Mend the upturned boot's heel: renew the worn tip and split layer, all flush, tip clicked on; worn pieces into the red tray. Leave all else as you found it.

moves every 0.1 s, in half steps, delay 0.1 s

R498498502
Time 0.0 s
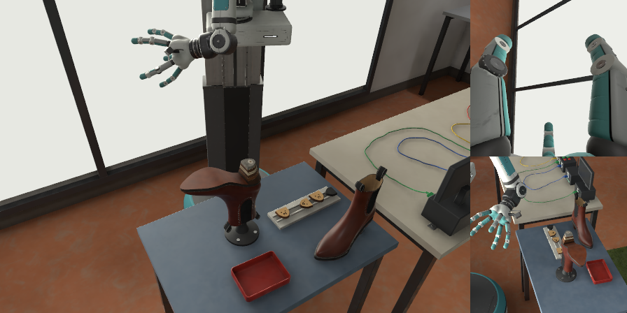C538 R433610523407529523516477596158t500410647i585472647m553573647r447573647l415472647e495504560

B503497500
B510490500
B521480500
B531471500
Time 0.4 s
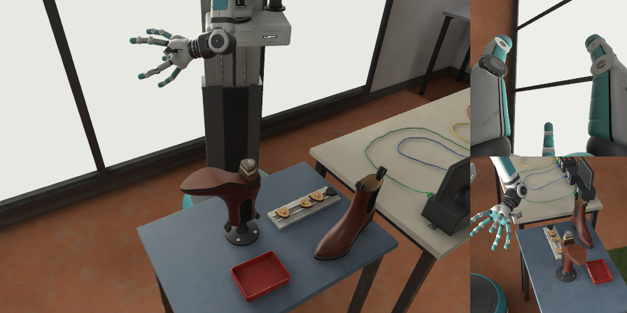C538 R431610521407529523516477596158t500410647i585472647m553573647r447573647l415472647e493504559

R492504494 B538464500
B542459500
B544458500
B543459500
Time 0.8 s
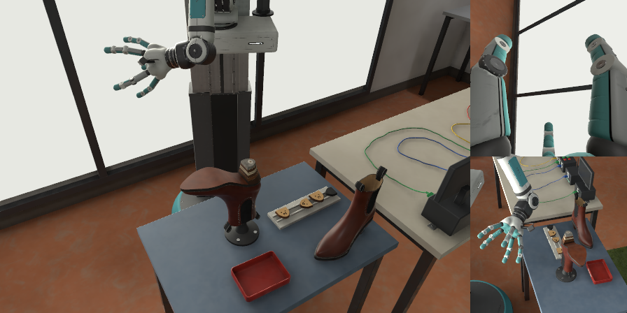C538 R415610502407529523516476596158t500410647i585472647m553573647r447573647l415472647e480504542

B539463500
B533469500
B525477500
B515486500
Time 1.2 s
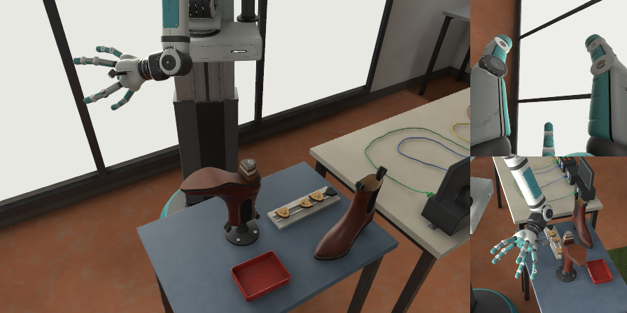C538 R401611485407529523516476596158t500410647i585472647m553573647r447573647l415472647e465504524

hold
hold
hold
hold
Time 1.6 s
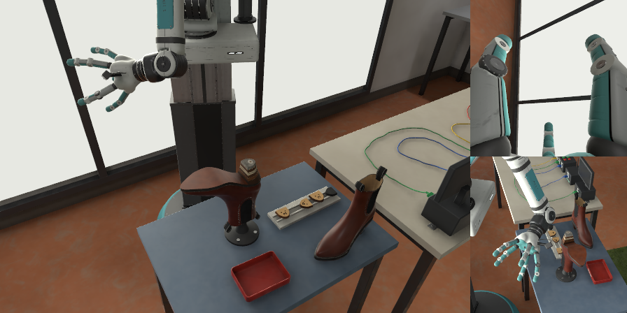C538 R400610484407529523516477596158t500410647i585472647m553573647r447573647l415472647e462504520

hold
hold
hold
hold
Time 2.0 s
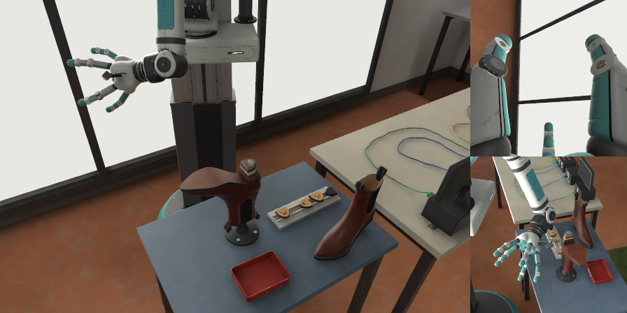C538 R400610483407529523516476596158t500410647i585472647m553573647r447573647l415472647e462504520

R514504504492502494500t500501500i499500500l501500500
R532510503482506486500t500504500i496501500m498497500r502497500l504501500
R556518503472512475500t500507500i493502500m496494500r504494500l507502500
R578522502463514465500t500510500i491503500m494492500r506492500l509503500
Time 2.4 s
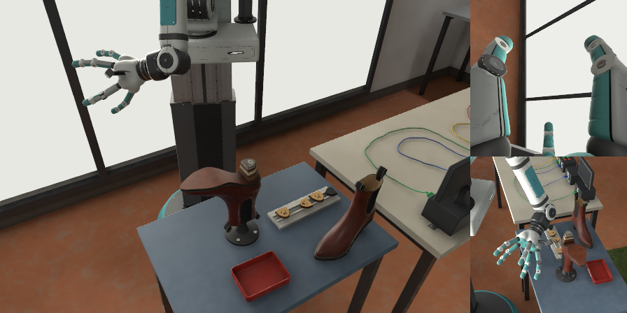C538 R405612483410537523518484597158t500413647i583473647m552571647r448571647l417473647e463503522

R596524496455516459500t500510500i490503500m494491500r506491500l510503500
R608522492453520455500t500509500i490504500m494491500r506491500l510504500
R616518486453522453500t500506500i490504500m494491500r506491500l510504500
R620510480453522453500t500505500i490504500m493491500r507491500l510504500
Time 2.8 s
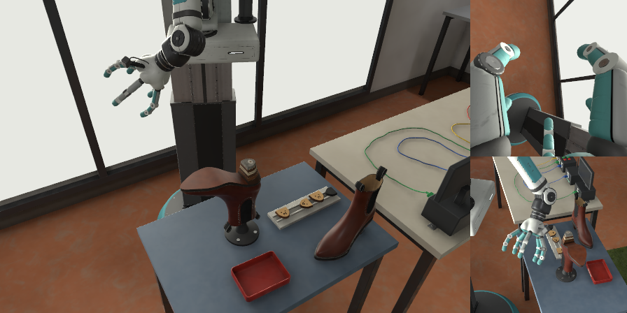C538 R427618482429568516529508595134t500425647i571477647m544560647r456560647l429477647e467497533

R622502476453520453500t500505500i490503500m493491500r507491500l510503500
R622494476455520453500t500506500i490503500m493491500r507491500l510503500
R622486476457522451500t500507500i489503500m493491500r507491500l511503500
R621476474459522451500t500508500i490503500m494492500r506492500l510503500
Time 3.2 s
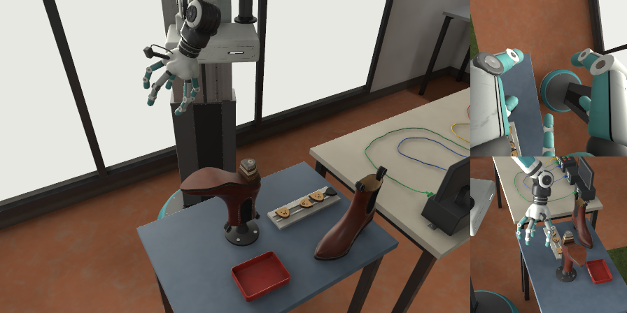C538 R454619476457590498549526584112t500431647i559481647m536550647r464550647l441481647e469492548

R619466474461522451500t500509500i496501500m497496500r503496500l504501500
R617458474463522451500t500509500i496501500m498497500r502497500l504501500
R612448476465522449500t500509500
R606442478467522449500t500502500i491503499m495493499r505493499l509503499
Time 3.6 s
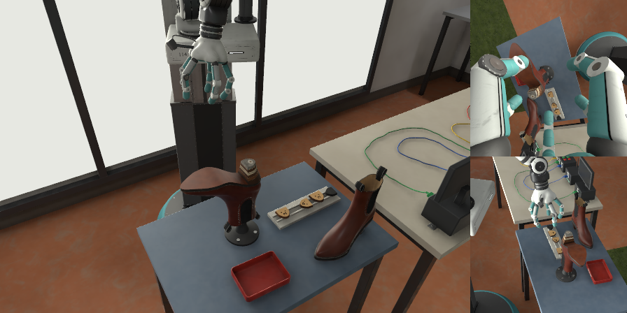C538 R481612470488596475570526566096t500442647i553483647m532544647r468544647l447483647e467490561

R594440482471520453500t500514497i475508494m485479494r515479494l525508494
R580442486475518458500t500502500i500500499m500500499r500500499l500500499
R558452489483514468500t500501500i506498501m504505501r496505501l494498501
R534468495488508478500
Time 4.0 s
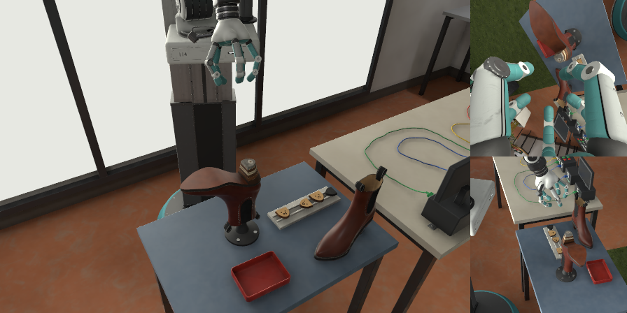C538 R501600466513589456585513550073t500450646i540487645m525534645r475534645l460487645e464489573

R516484498494504488500
R504494500r499502500
hold
hold
hold
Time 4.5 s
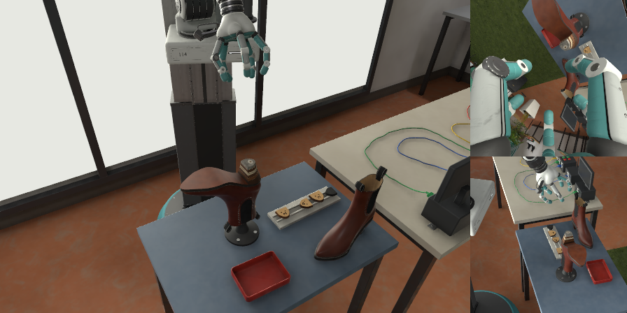C538 R505597465518587453588508548090t500447647i550484647m531543647r469543647l450484647e463490576

hold
R494498502
hold
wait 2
R498502500
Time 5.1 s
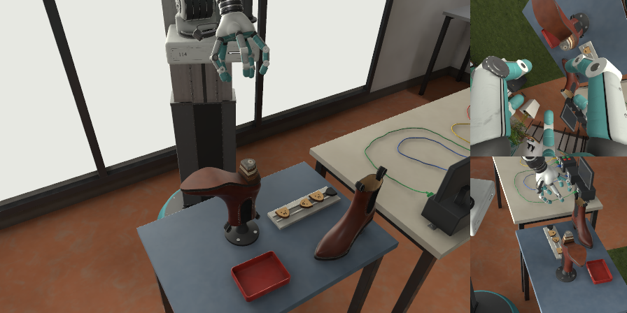C538 R505597465518587453588508548090t500447647i550484647m531543647r469543647l450484647e463490576

R496510500e500512500
R496524502e500526502
R498536502e500538500
R498546500e502540496
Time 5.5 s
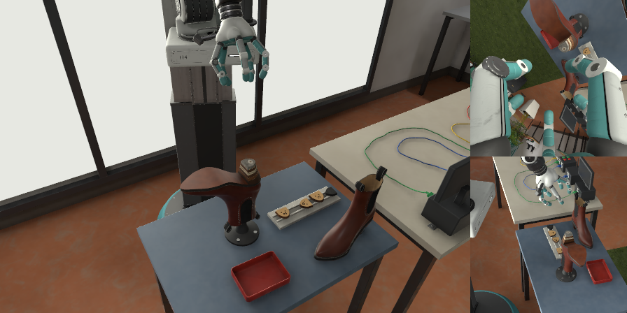C538 R505601465518587453588508548090t500447647i550484647m531543647r469543647l450484647e463492576

R498548500e502542494
R498544500e500542498
R498542502e500542500
R496542502e500542500
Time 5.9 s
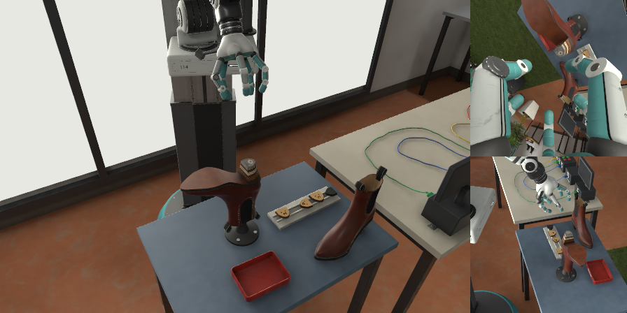C538 R505611465518587453588508548090t500447647i550484647m531543647r469543647l450484647e463501575

R496540500e500542500
R498540500e500542500
R498538500e500542500
R498538502e500542502
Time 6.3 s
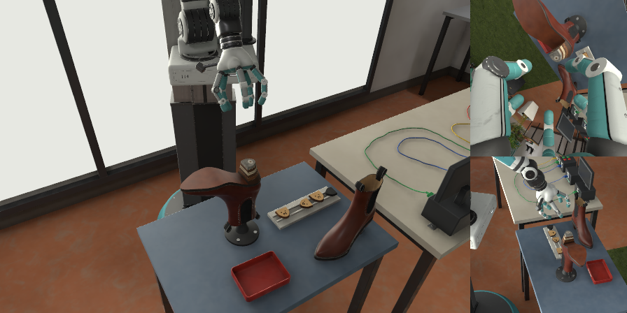C538 R505620465518587453588508548090t500447647i550484647m531543647r469543647l450484647e463510575

R498538502e500542502
R498540502e500542500
R496540500e500542500
R496538500e500542502
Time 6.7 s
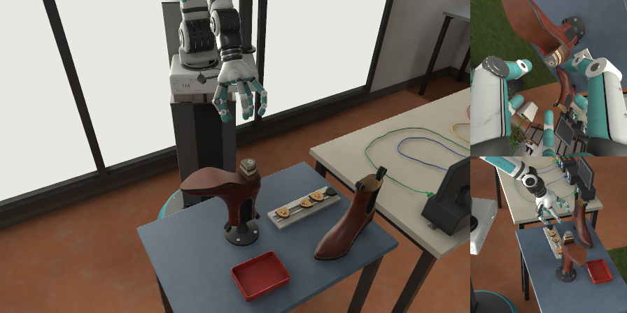C538 R505629465518587453588508548090t500447647i550484647m531543647r469543647l450484647e463519575

R498528500e498542506
R498516500e498530508
R498504502
hold
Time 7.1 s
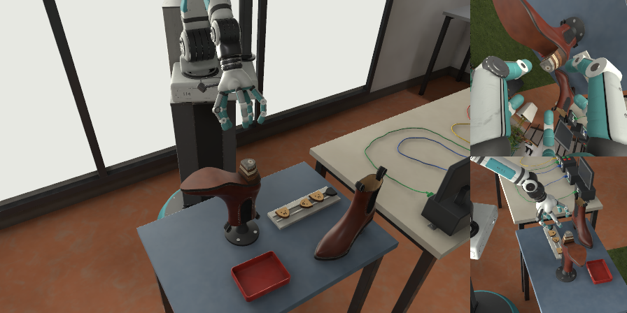C538 R505634465518586453588508548090t500447647i550484647m531543647r469543647l450484647e463528576

hold
hold
hold
R502512488512500504500t500503500i497501500m498497500r502497500l503501500
R506526474524500508500t500507500i494502500m496495500r504495500l506502500
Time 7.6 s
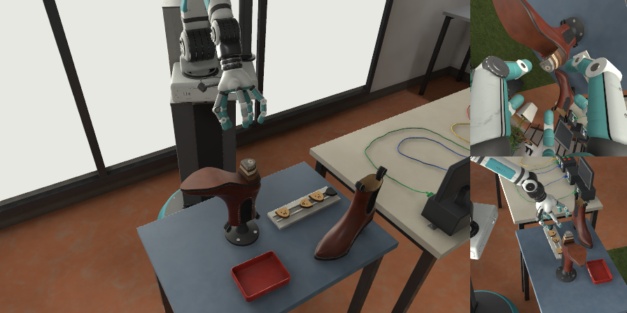C538 R505634465518587453588508548090t500447647i550484647m531543647r469543647l450484647e463528576

R513542456534500513500t500510500i490503500m494492500r506492500l510503500
R517550448540500515500t500511500i489504500m493491500r507491500l511504500
R517554448544498515500t500511500i488504500m493490500r507490500l512504500
R517554452542498515500t500508498i490504497m493491497r506491497l510504497
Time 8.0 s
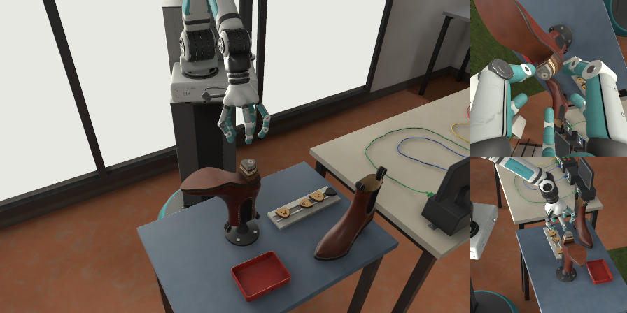C538 R507643458509596474587505549072t500456647i542486647m526536647r474536647l458486647e471529555

R511552462532500513500t500501500i499500500m499499500r500499500l501500500
R506550478520500508500t500502500i499500500m499499500r500499500l501500500
R500542492t500503500i496501500m498497500r502497500l504501500
R498532500502500500500t500518493i476508489m485480489r515480490l524508489
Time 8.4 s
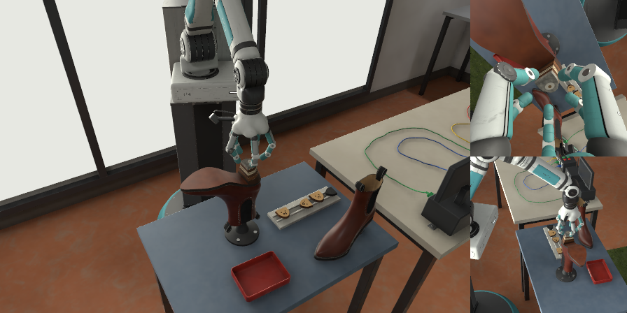C538 R510655450500600499586500550059t500462646i535488646m522530646r478530646l465488646e480537531

R498518504t500501500i499500500m500499500r500500501l501500500
R498508502i504499502m502503502r498503502l496499502
Ri509497504m507509505r493510505l490496505
Rr497504501l494498502
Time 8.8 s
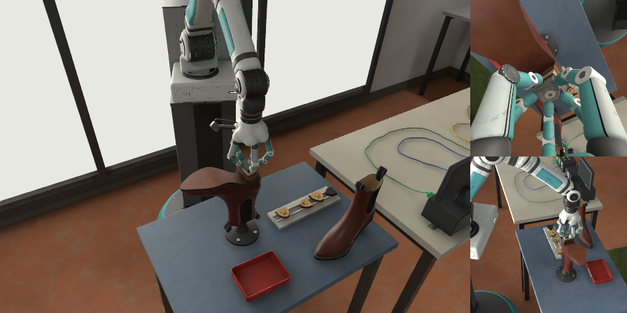C538 R510659450500600500586500550045t500469645i529491645m517524645r482524645l471491645e481539528

Ri502499500r499501500l498499500
hold
hold
R498496504
hold
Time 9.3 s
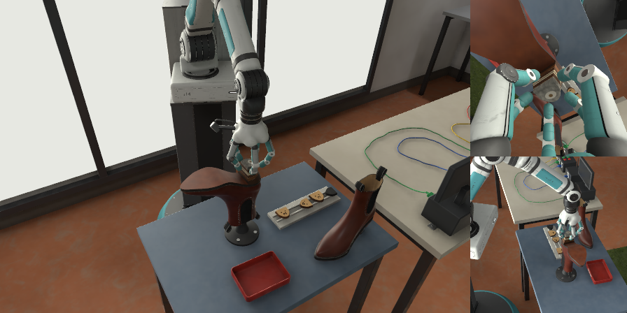C538 R510660450500600500586500550054t500465646i534489646m521529647r479528646l466489646e481539528

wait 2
Rt500502500i498501500m498498499r501499500l502501500
Rt500504500i496502500m497496499r503497500l504502500
Rt500504500m497496500
Rt500504500i496501500m498497500r503497500l504501500
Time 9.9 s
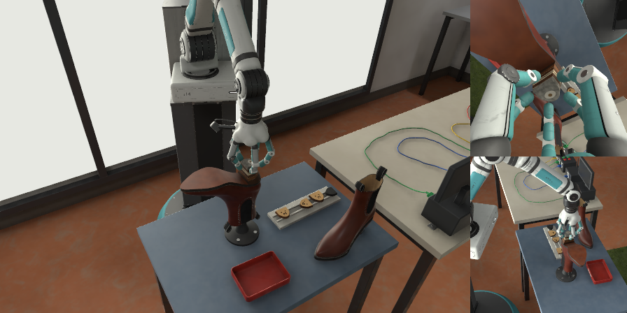C538 R510659450500600500586500550050t500467646i532490646m519527646r481527646l468490646e481539528

Rt500504500i496501500m498497500r502496500l504501500
Rt500504500i496501500m497496500r502496500l504501500
Rt500504500i496501500r502496500l504501500
Rt500504500i496501500m497496500r503497500l504501500
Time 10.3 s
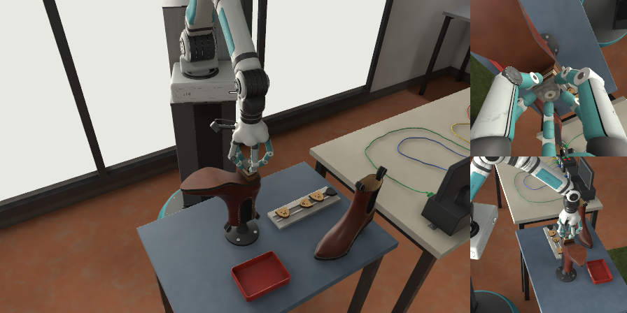C538 R510659450500600500586500550040t500472646i528491646m517523646r483523646l473491646e481539528

Rt500504500i501500500m497496500r503497500l504501500
Rt500504500i501500500m497496500r503497500l499500500
Rt500502500m500500499r503496500l499500500
Ri498500499m498498499r501499499l502501499
Rt500510495i485505493m490487492r508488493l516505493
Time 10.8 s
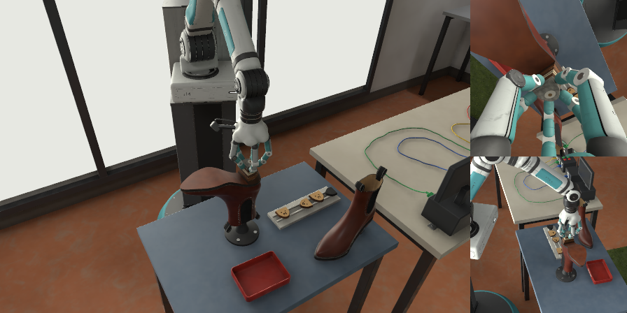C538 R510659450500600500586500550033t500475647i528491647m515521647r486520647l473491647e481539528

Rt500519489i473508485m483477484r515479484l528509484
R498494502t500524485i468510480m480472478r519473478l533510479
R498484502t500523486i470509481r519475479
R498474502
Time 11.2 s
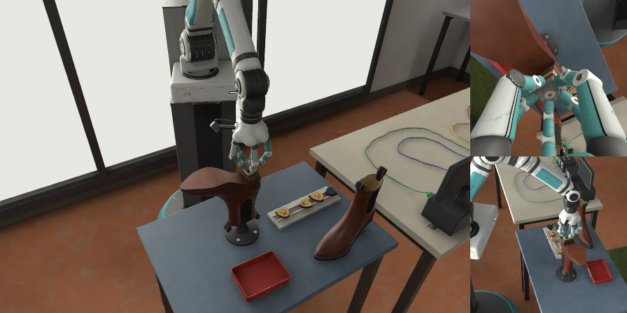C538 R510659450500600500586500550029t500477646i525493645m514518646r487518645l476493646e481539528

R498466502l531508480
R498476502m480475479
hold
hold
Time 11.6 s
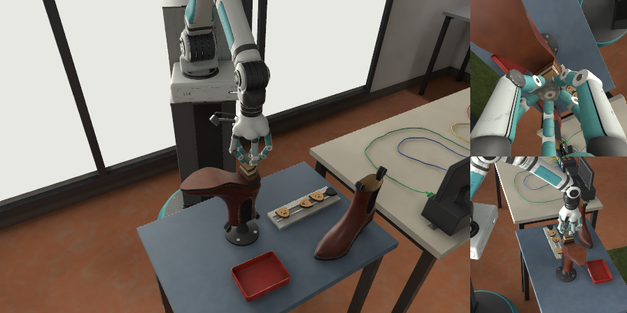C538 R510654450500600500586500550029t500477646i525493645m514518646r487518645l476493646e480537531

hold
hold
R500482492498500500500
R504470476496500498500
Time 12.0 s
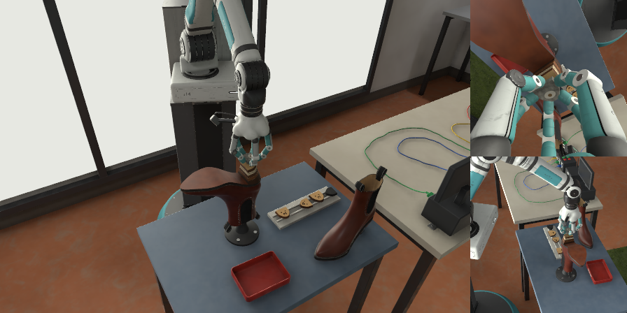C538 R511654450500600500586500550029t500477646i525493645m514518646r487518645l476493646e480537531

R511480444486500494500
R516504418476502492500
R520530408466502487500i470507482m479475479r519476480l532507480
R518552414462502487500
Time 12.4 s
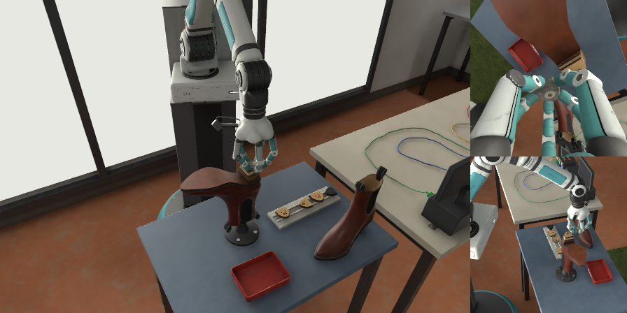C538 R514652435504599488587502550029t500477646i525493645m514518646r487518645l476493646e480539528

R513572426466502489500
R509586434478502492500
R507596442498502498500
R507598448514502504500
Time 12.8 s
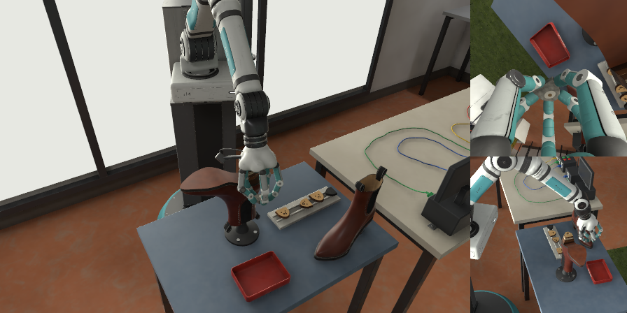C538 R518668419511595470588505548029t500477646i525493645m514518646r487518645l476493646e483546517

R507596456526502508500
R505590462532502511500
R503588468530502511500
R503588470524502508500
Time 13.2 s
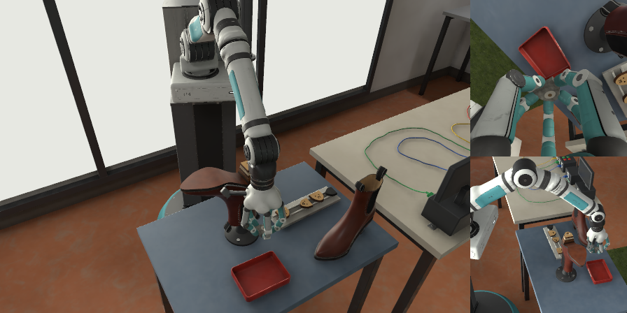C538 R519689410504599490588502547029t500477646i525493645m514518646r487518645l477493646e489567499

R503590470516502504500
R503592472508502502500i470506482r520477480l532507479
R502586478
R502564488
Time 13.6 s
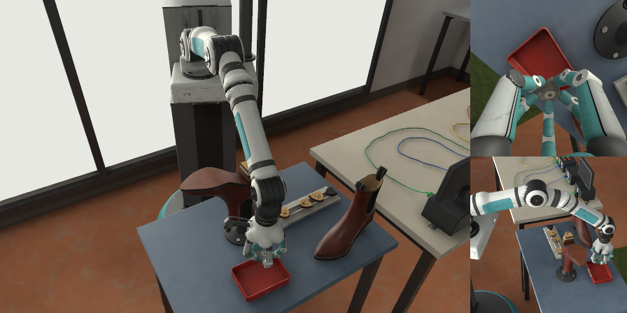C538 R520710404500600501589500546029t500477646i525493645m514518646r487518645l477493646e492593488

R500538496
R498514500
hold
hold
